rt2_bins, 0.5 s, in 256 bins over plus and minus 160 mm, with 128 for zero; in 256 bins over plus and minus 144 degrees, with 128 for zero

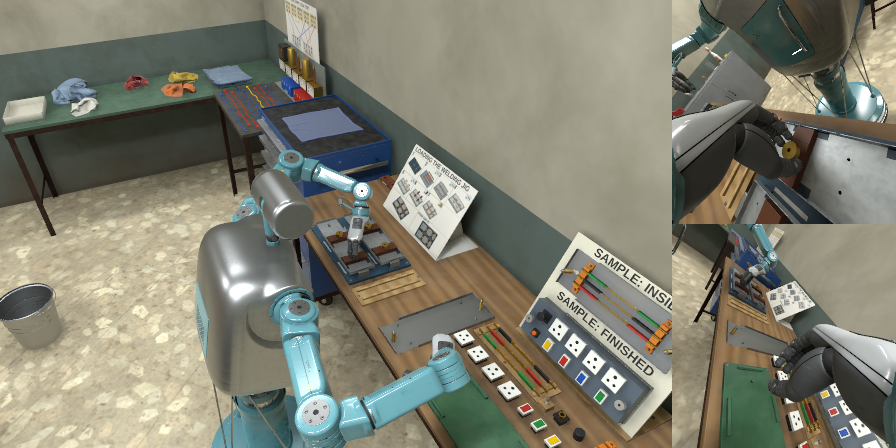R 392 -437 191, 15 21 -97, 55 79 26, 22, tips 15 29 124, 22 65 125, 4 65 125. L 451 202 66, 0 1 -100, 55 83 0, 31, tips 15 -24 125, 23 -70 126, 6 -69 125. Base. Camera -128 -1109 1198, 30 76 -57, 92 -39 -4

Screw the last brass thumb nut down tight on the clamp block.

0 128 128 128 128 128 128 196 128 128 128 128 128 128 128 128 128 128 129 128 128 128 173 173 128 128 128 128 128 128 128 128 128 128 128 128
